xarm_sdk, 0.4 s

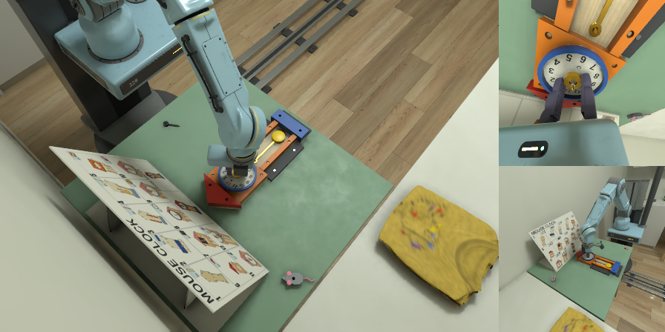R 644 -69 806, 1 -1 -100, 79 61 1, 25. Base. Camera 917 -363 1610, -30 35 -89, 74 67 1
arm.set_servo_cartesian([644.2, -69.1, 805.6, 179.7, 0.7, 127.5])
arm.set_gripper_position(300)
base.move(0.0, 0.0, 0.0)

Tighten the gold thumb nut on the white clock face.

arm.set_servo_cartesian([645.9, -77.8, 805.3, 179.6, -0.3, 75.6])
arm.set_gripper_position(0)
base.move(0.0, 0.2, 0.0)
